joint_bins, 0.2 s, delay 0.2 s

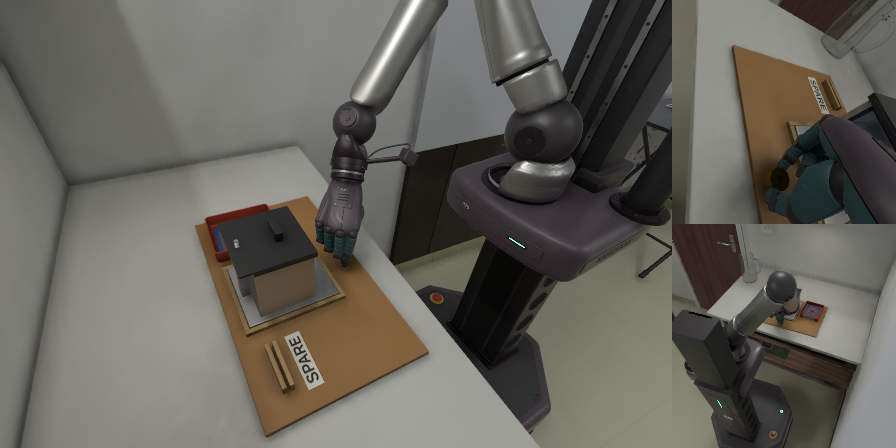R joints 75 39 48 125 22 24 -105, 390 -80 778, 0 0 -100, 64 76 0, 11, tips 15 28 124, 15 64 126, 6 43 74, -10 40 66, -22 39 59. Torso joints 574. Camera 658 313 1240, -40 -66 -63, -87 50 3

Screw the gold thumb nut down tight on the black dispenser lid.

129 127 128 128 128 129 128 0 128 129 127 128 128 128 128 128 127 128 128 127 128 128 127 128
